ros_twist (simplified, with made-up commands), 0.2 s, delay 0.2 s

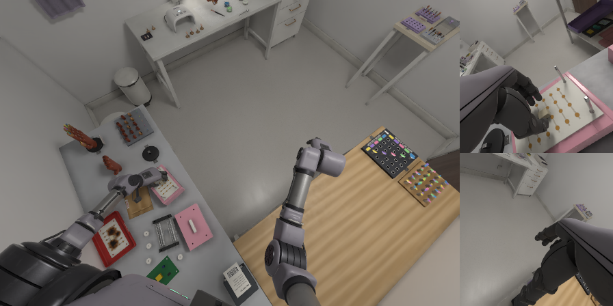R 597 -185 315, 0 0 -100, 100 0 0, 96, tips 15 -12 123, 26 105 124, 5 106 125, -16 106 122, -40 102 103. L 265 436 101, 0 -2 -100, -89 45 -1, 33, tips 15 -23 124, 23 -71 126, 5 -71 125, -11 -40 65, -27 -38 59. Base. Camera 212 21 1052, 34 14 -93, 38 -93 0

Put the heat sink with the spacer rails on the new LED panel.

right_twist: {linear: {x: 0.000, y: 0.000, z: 0.000}, angular: {x: 0.00, y: 0.00, z: 0.00}}
right_gripper: {position: 0.096}
right_thumb: {thumb_x: 0.000, thumb_y: 0.000, thumb_z: 0.000}
right_index: {index_x: 0.000, index_y: 0.000, index_z: 0.000}
right_middle: {middle_x: 0.000, middle_y: 0.000, middle_z: 0.000}
right_ring: {ring_x: 0.000, ring_y: 0.000, ring_z: 0.000}
right_little: {little_x: 0.000, little_y: 0.000, little_z: 0.000}
left_twist: {linear: {x: -0.089, y: -0.051, z: 0.084}, angular: {x: 0.01, y: 0.00, z: -0.12}}
left_gripper: {position: 0.066}
left_thumb: {thumb_x: 0.000, thumb_y: 0.036, thumb_z: 0.000}
left_index: {index_x: 0.003, index_y: -0.035, index_z: 0.000}
left_middle: {middle_x: 0.000, middle_y: -0.033, middle_z: 0.000}
left_ring: {ring_x: 0.000, ring_y: 0.000, ring_z: 0.000}
left_little: {little_x: 0.000, little_y: 0.000, little_z: 0.000}
cmd_vel: {linear: {x: 0.000, y: 0.000}, angular: {z: 0.00}}
